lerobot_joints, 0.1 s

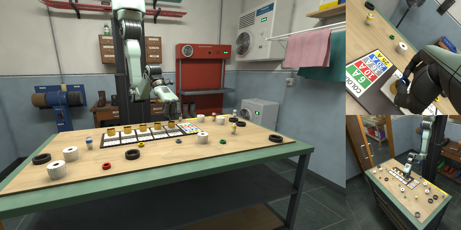R joints -10 -1 125 2 -84 -3, 538 108 69, 5 1 -100, 97 23 5, 9, tips 23 36 128, 24 74 130, 8 54 76, -14 51 68. Torso joints 685. Base. Camera 1236 -121 300, -91 31 -27, 32 95 -2
{"j1.pos": -10.1, "j2.pos": -0.9, "j3.pos": 125.0, "j4.pos": 2.0, "j5.pos": -84.0, "j6.pos": -2.9, "grip.pos": 8, "thumb_x.pos": 22.8, "thumb_y.pos": 36.0, "thumb_z.pos": 128.2, "index_x.pos": 24.0, "index_y.pos": 74.5, "index_z.pos": 130.3, "middle_x.pos": 7.9, "middle_y.pos": 53.8, "middle_z.pos": 76.2, "ring_x.pos": -13.6, "ring_y.pos": 51.4, "ring_z.pos": 67.8, "t1.pos": 685.0, "forward.pos": 0.0, "left.pos": 0.0, "turn_left.pos": 0.0}

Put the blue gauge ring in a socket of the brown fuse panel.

{"j1.pos": -9.6, "j2.pos": -0.5, "j3.pos": 123.9, "j4.pos": 2.6, "j5.pos": -84.9, "j6.pos": -3.0, "grip.pos": 0, "thumb_x.pos": 22.9, "thumb_y.pos": 39.2, "thumb_z.pos": 126.7, "index_x.pos": 25.0, "index_y.pos": 68.5, "index_z.pos": 127.8, "middle_x.pos": 8.0, "middle_y.pos": 53.5, "middle_z.pos": 76.4, "ring_x.pos": -13.5, "ring_y.pos": 51.4, "ring_z.pos": 67.7, "t1.pos": 685.0, "forward.pos": -0.1, "left.pos": 0.0, "turn_left.pos": 0.0}
